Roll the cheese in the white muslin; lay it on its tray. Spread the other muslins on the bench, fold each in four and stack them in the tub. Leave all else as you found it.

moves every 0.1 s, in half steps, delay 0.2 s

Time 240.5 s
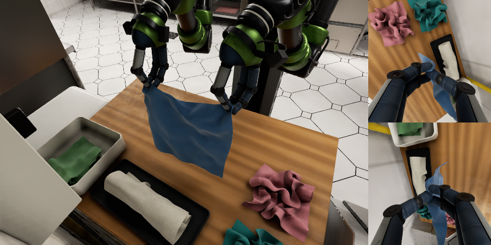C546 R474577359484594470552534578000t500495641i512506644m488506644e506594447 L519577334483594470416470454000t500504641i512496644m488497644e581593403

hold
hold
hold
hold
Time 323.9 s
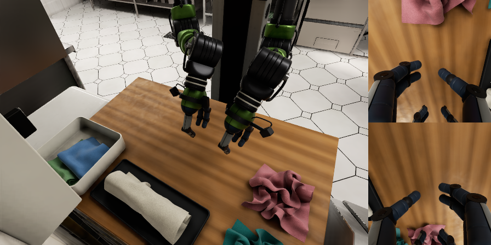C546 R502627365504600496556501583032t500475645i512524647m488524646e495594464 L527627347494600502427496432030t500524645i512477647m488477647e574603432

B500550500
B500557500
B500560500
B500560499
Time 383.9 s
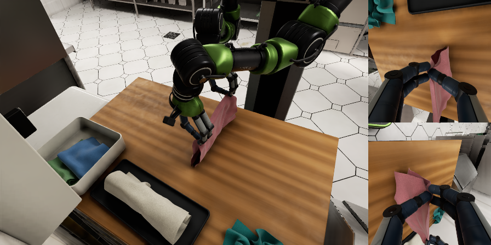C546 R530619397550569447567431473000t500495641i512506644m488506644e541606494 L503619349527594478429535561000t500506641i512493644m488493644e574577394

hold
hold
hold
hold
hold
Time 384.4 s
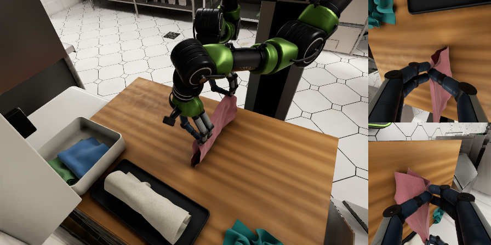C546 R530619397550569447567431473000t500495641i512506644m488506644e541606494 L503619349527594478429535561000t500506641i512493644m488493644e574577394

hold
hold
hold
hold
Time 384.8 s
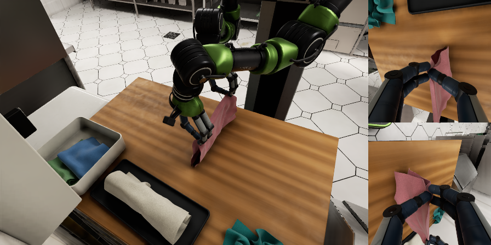C546 R530619397550569447567431473000t500495641i512506644m488506644e541606494 L503619349527594478429535561000t500506641i512493644m488493644e574577394

hold
hold
hold
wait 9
R504496500 L504494500
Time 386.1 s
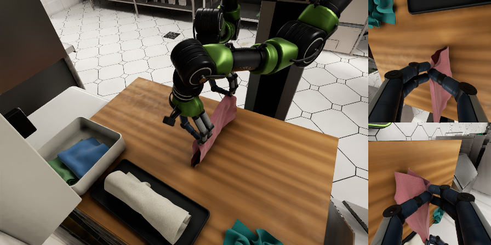C546 R530619397550569447567431473000t500495641i512506644m488506644e541606494 L503619349527594478429535561000t500506641i512493644m488493644e574577394

R506492499497500501500 L506492499
R508486498496502500500 L508486498499500497500
R511482498495504497500 L512482496
R512480496493504496500 L513476494
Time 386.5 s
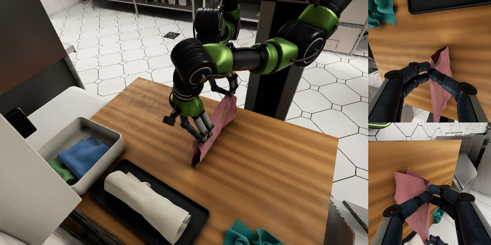C546 R530619397550569447567431473000t500495641i512506644m488506644e541606494 L503619349527594478429535561000t500506641i512493644m488493644e574577394

R513476494493504496500 L513474494499500497500
R514476493493504496500 L513474494498500496500
R513476494493504496500 L513476494
R512480496493504496500 L510480495
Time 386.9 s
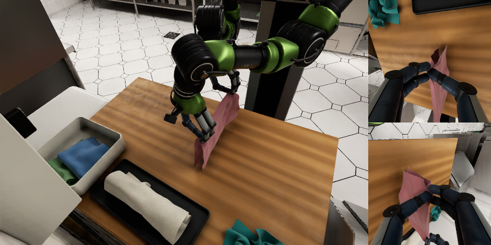C546 R532616396550566444565429474000t500495641i512506644m488506644e541606495 L505616348528593478429536561000t500506641i512493644m488493644e574576393

R509484497 L509484497498498499500
L507488497
hold
hold
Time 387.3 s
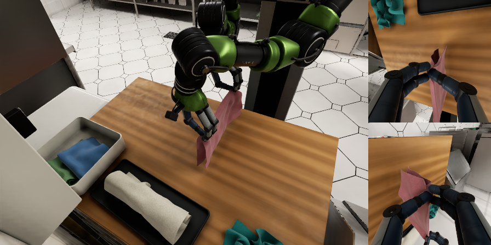C546 R533613395550563441563427475000t500495641i512506644m488506644e541606495 L506613347530593477430538560000t500506641i512493644m488493644e573576393

hold
hold
hold
hold
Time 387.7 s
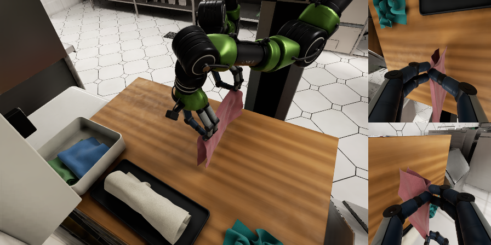C546 R533612395550563441563426475000t500495641i512506644m488506644e541606495 L506612346530592477429538560000t500506641i512493644m488493644e573576393

hold
hold
hold
hold
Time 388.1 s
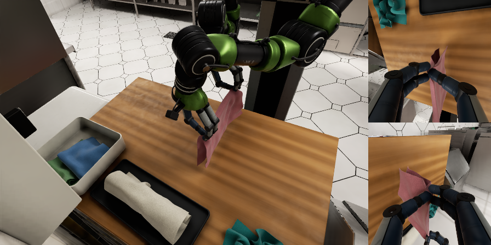C546 R533612395550563441563426475000t500495641i512506644m488506644e541606495 L506612346530592477429538560000t500506641i512493644m488493644e573576393

hold
hold
hold
hold
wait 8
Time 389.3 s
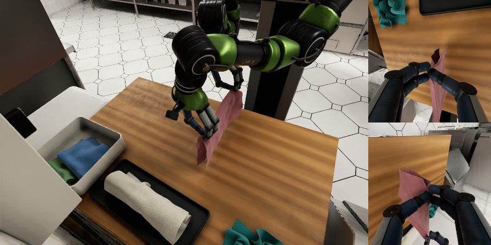C546 R533612395550563441563426475000t500495641i512506644m488506644e541606495 L506612346530592477429538560000t500506641i512493644m488493644e573576393

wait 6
R503506502502500501500 L502506501
R501512503504498500500 L501514503501500503500
R497524505506496502500 L496524507
R487530509508494503500 L489530510502502504500
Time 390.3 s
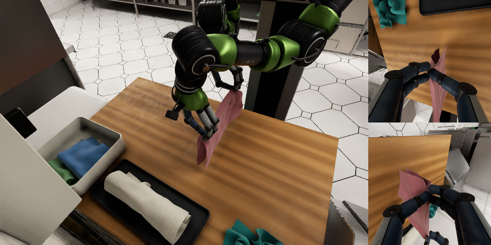C546 R533612395550563441563426475000t500495641i512506644m488506644e541606495 L506612346530592477429538560000t500506641i512493644m488493644e573576393

R479532515508494505500 L480530516502502504500
R470528521509494508500 L472530522504500505500
R465524525509494508500 L464524527
R461522527508496510500 L460522529502500504500
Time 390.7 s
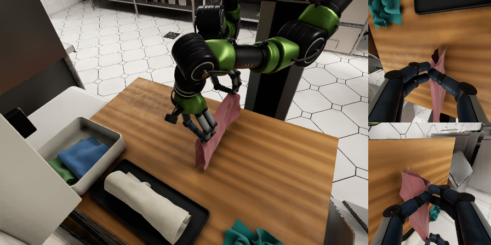C546 R532617396551566444564428474000t500495641i512506644m488506644e541606495 L505616347529593478429536560000t500506641i512493644m488493644e574576393

R460522529510498511500 L458520528
R460522529509498513500 L461522527501500506500
R462524526512498515500 L463524528503500507500
R465526525515498517500 L464528527505500510500
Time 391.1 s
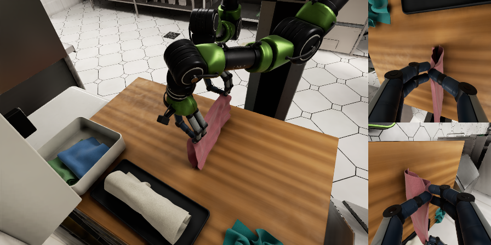C546 R526621399549570449568432473000t500495641i512506644m488506644e542606495 L498620351527594479428534561000t500506641i512493644m488493644e571574394

R468530524516498520500 L467530526506500513500
R468532524518496521500 L468534524507500514500
R470534524519496522500 L470534524507500514500
R470534524519498522500 L470536524507500514500
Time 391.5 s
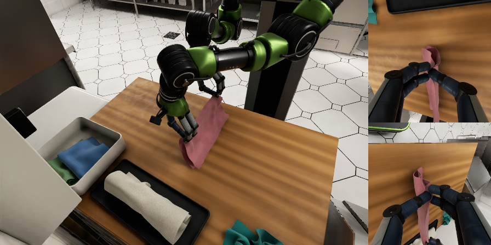C546 R519625404544578454574440469000t500495641i512506644m488506644e542606495 L492625356524595481427530561000t500506641i512493644m488493644e568572395

R473534523521500523500 L472536525506500513500
R473536523522500521500 L472536525506500513500
R473536523520500520500 L472538525504502512500
R473538523520500520500 L472536525504502512500
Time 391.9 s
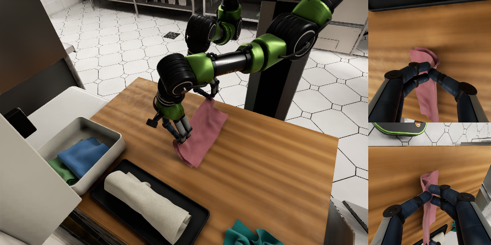C546 R514631407535586463581453465000t500495641i512506644m488506644e542606495 L487631359517597485425523562000t500506641i512493644m488493644e568572396

R472538522517500518500 L472538525502502511500
R472536522515500514500 L473536523502500511500
R472534522511500512500 L473534523501500510500
R474530522510500511500 L474530522
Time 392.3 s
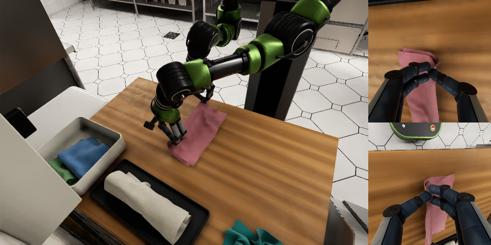C546 R509637411525593473585466460000t500495641i512506644m488506644e542606495 L482637363511599487424517563000t500506641i512493644m488493644e567572397

R478526519 L478524519500500507500
R483520515506500506500 L483518515
L492512509
L497504505
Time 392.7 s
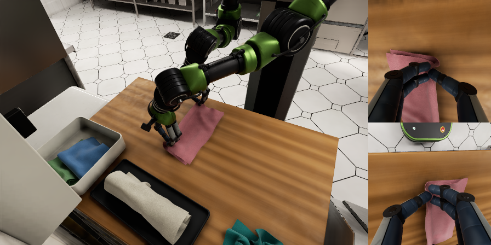C546 R504642414520596478587473459000t500495641i512506644m488506644e542606496 L477642366507599487424513563000t500506641i512493644m488493644e564569398

hold
hold
hold
hold
hold
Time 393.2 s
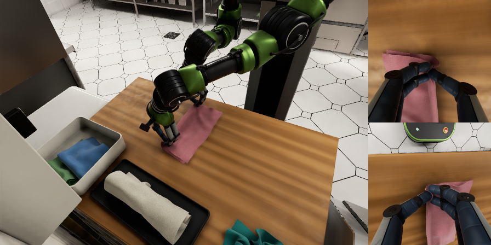C546 R503644415518596480587474458000t500495641i512506644m488506644e542606496 L475644367505599487423512563000t500506641i512493644m488493644e563568398

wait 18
R502500501
Rt500516491m500486493 Lt500484491i500514493
Rt500511495i500491497m500491496 L502500501t500489495i500510496m500510496
R500500500t500507497i500494498m500493497 Lt500491497i500508497m500508497
R499500502t500505499i500496499m500496498 Lt500494498i500505498m500505498
Rt500497501i500502500m500501500 L501502503t500502501i500499500m500499500
R498498503t500489503i500509502m500509501 L499500502t500511503i500492501m500492501
R497496505t500490504i500507502m500506502 L498498503t500510504i500493502m500493502
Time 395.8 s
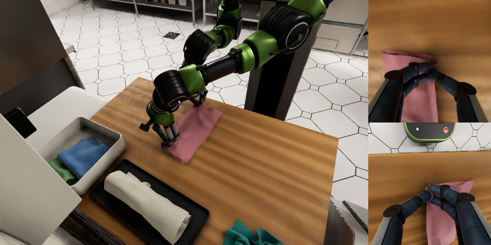C546 R502644415518596480587474458000t500495642i512507645m488508645e542606496 L475644367505599487423512563000t500506642i512492645m488492645e563568398

R494492506t500487503i500511502m500511502 L495490504t500513503i500489502m500489502
R493484507t500495501i500504501m500504501 L494482506t500505501i500495501m500495501
R493468507t500492500i500507500m500508500 L495466508t500507500i500493500m500493500
R492450505499498502500t500498500i500502500m500502500 L497448508t500502500i500498500m500498500
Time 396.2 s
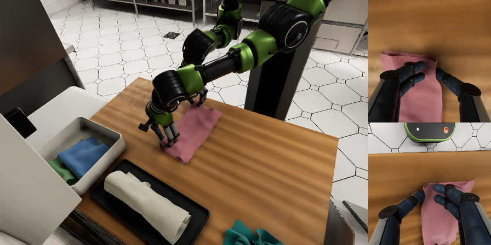C546 R501644416519596480587474458018t500482646i512517647m488516647e543606496 L474644368505599487423512563018t500518646i512483647m488483647e562567398

R491438499497488508500t500495500i500506500m500506500 L511436505501492503500t500505500i500495500m500495500
R491432492494476513500t500498500i500503500m500502500 L528432501503484507500t500502500i500497500m500498500
R491440485494466517500t500496500i500504500m500504500 L545440500505476508500t500504500i500496500m500496500
R491452480493460519500t500498500i500502500 L554452501506472509500t500502500
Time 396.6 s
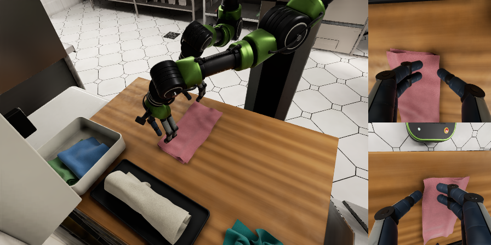C546 R499637416517596479589476461027t500477646i512522647m488522647e542606494 L474636369505599487422512562028t500523646i512479647m488478647e563568399

R488466478495456518500t500497500i500503500m500503500 L556466502506472509500t500503500i500497500m500497500
R485478476496454517500 L555478507507470507500
R481486474499454516500t500498500i500503500m500503500 L552486512507470507500t500502500i500497500m500497500
R480490473500454514500 L550490515507470507500t500502500
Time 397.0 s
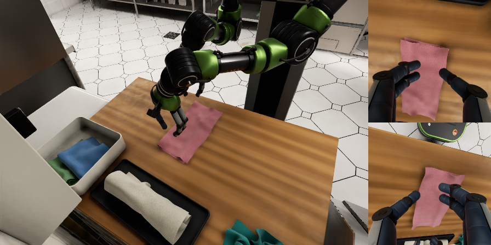C546 R498629413513597479597483482034t500474646i512525647m488525647e542606494 L481629369501600491414506550034t500526646i512475647m488475647e573580401

R480492473501454513500t500498500i500502500m500502500 L550492518507470507500t500502500i500498500m500498500
R479492470501454513500m500502500 L549494520507468507500t500502500i500498500m500498500
R477494469502454511500t500498500i500502500 L551494521507468507500
R478496467502452511500t500498500m500502500 L551496521508468505500t500501500m500498500
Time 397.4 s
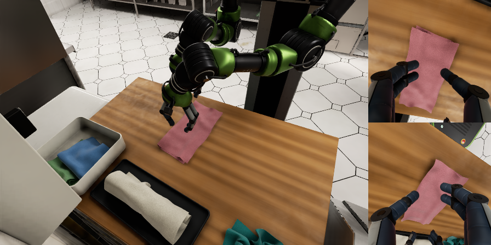C546 R494628409511598483599491507039t500472646i512527647m488527647e541607491 L489627371498600495407500536039t500529646i512472647m488473647e581588404

R479496465503452509500 L552498519507468504500t500501500m500499500
R481498464502452508500i500501500 L553500517508466503500t500501500i500499500m500499500
R479498463503454507500 L554500516508466503500
R480500461503454507500 L555502514508464503500
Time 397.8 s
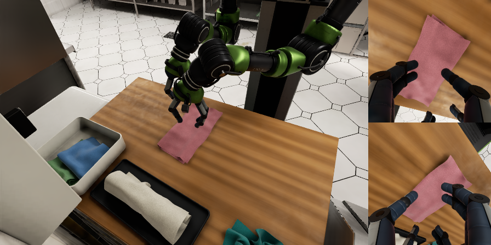C546 R490627404509599487595496532042t500470646i512529647m488529647e539607487 L496627374496600498402496519042t500530646i512471647m488471647e590594408

R482502462504454505500 L553502513506466502500
R483504463504456505500 L550504511506466502500
R486504470503464502500 L544504509506472499500
R490502475503472502500 L536504507506478499500
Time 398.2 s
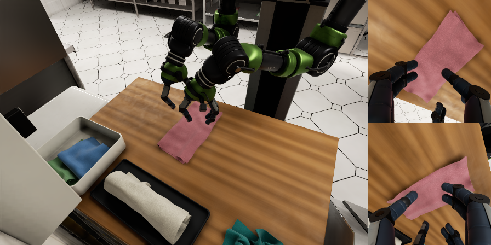C546 R487628398509599491584497555043t500470646i512529647m488529647e536607482 L504627377494600501400494500043t500530646i512471647m488471647e598599412

R494502484502482501500 L524502503503486499500
hold
L506500502
R502498501500498500500
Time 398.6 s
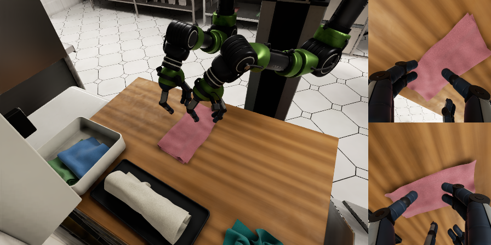C546 R485628394509599495574497567043t500470646i512529647m488529647e533607477 L509628377494600503401494488043t500530646i512471647m488471647e603601414

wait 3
L504498500
R504498500
R506498499 L507498500 B500499500
R508498498 B500497500
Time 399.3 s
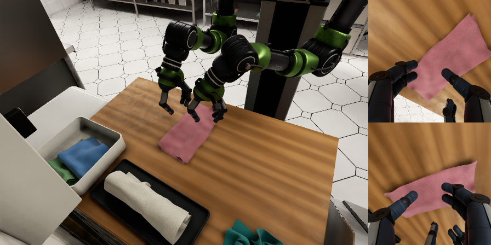C546 R485628393509599495574497568043t500470646i512529647m488529647e533607477 L509628378494600503401495487043t500530646i512471647m488471647e604601415

R508500498 L508500498 B500496500
R508500498 L508500498 B500496500
R509500497 L510498495 B500496500
R513498494 L513498494 B500495500
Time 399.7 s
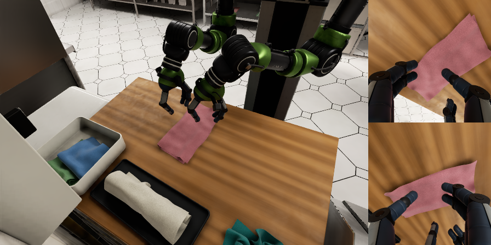C546 R485628393509599495574497568043t500470646i512529647m488529647e532607477 L509628378494600503401494487043t500530646i512471647m488471647e603601415

R516498494 L514498493 B500494500
R517498492 L516498494 B500494500
R517498492 L517498492 B500493500
R520498491 L520498491 B500492500
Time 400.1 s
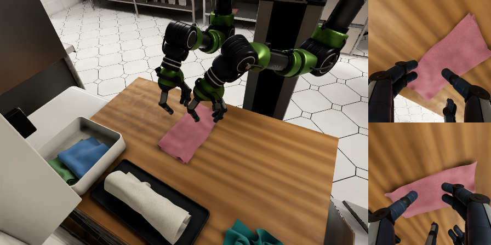C546 R485628394509599495574497568043t500470646i512529647m488529647e531607478 L509628378494600503401494487043t500530646i512471647m488471647e603602416

R520498491 L521500490 B500491500
R521500490 L521500490 B500491500
R524500489 L523500491 B500490500
R525500487 L524498489 B500490500
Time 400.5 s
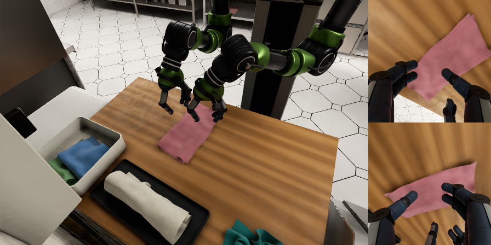C546 R485628394509599495574497568043t500470646i512529647m488529647e528607479 L509628378494600503401495487043t500530646i512471647m488471647e601602418

R526498488 L525498487 B500489500
R526498486 L526498486 B500489500
R529498485 L529498485 B500488500
R529498485 L530500486 B500487500
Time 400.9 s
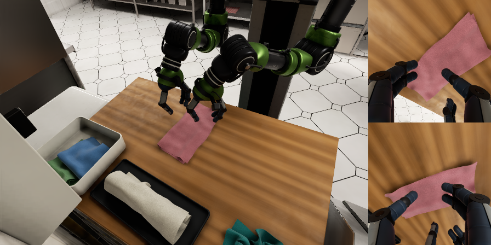C546 R485629394509599495574497568043t500470646i512529647m488529647e525607481 L509628378494600503401494487043t500530646i512471647m488471647e600603420

R531498484 L531500484 B500487500
R531498484 L531500484 B500486500
R532498483 L532498483 B500486500
R535498482 L535498482 B500485500
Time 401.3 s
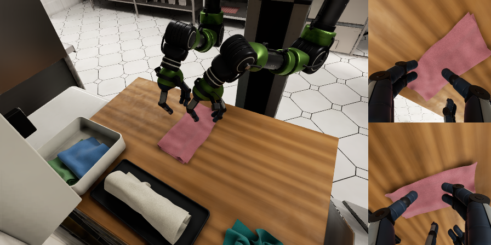C546 R484628394509599495574497568043t500470646i512529647m488529647e520607483 L509628378494600503401494487043t500530646i512471647m488471647e598603423

R535500482 L535498482 B500485500
R535500482 L537500483 B500485500
R537500483 L536498481 B500485500
R538498482 L536498481 B500484500
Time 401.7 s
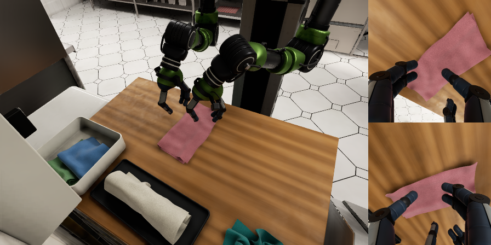C546 R484628394509599495574497568043t500470646i512529647m488529647e515607485 L509628378494600503401494487043t500530646i512471647m488471647e595604426

R539498480 L539498480 B500483500
R539498480 L539500480 B500483500
R539498480 L540500478 B500483500
R540498478 L540500478 B500482500
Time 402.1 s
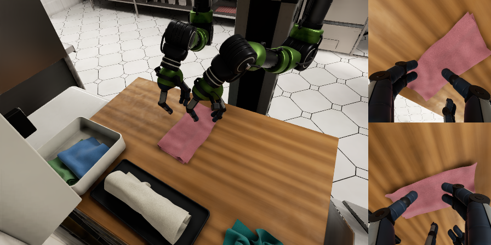C546 R484628394509599495574497568043t500470646i512529647m488529647e510606486 L508628378494600503401494487043t500530646i512471647m488471647e592605429

R541498477 L540498478 B500482500
R540500478 L542498479 B500482500
R542500479 L542498479 B500482500
R543498478 L543500478 B500482500
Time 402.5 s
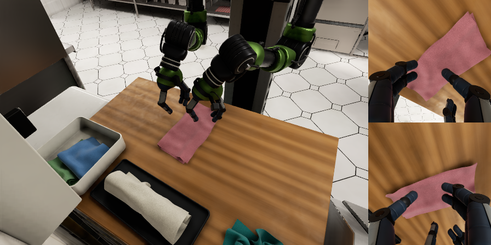C546 R484628394509599495574497568043t500470646i512529647m488529647e504606488 L508628378494600503401494487043t500530646i512471647m488471647e588605433

R543498478 L543500478 B500482500
R543498478 L543498478 B500482500
R543500478 L543498478 B500481500
R543498478 L543498478 B500481500
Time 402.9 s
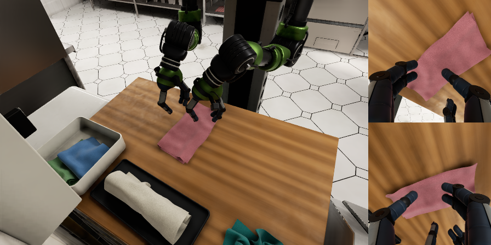C546 R484628394509599495574497568043t500470646i512529647m488529647e498606488 L508628378494600503401494487043t500530646i512471647m488471647e584605437

R543498478 L543498478 B500481500
R543498478 L542500479 B500482500
R543500478 L543500478 B500482500
R543500478 L543500478 B500481500
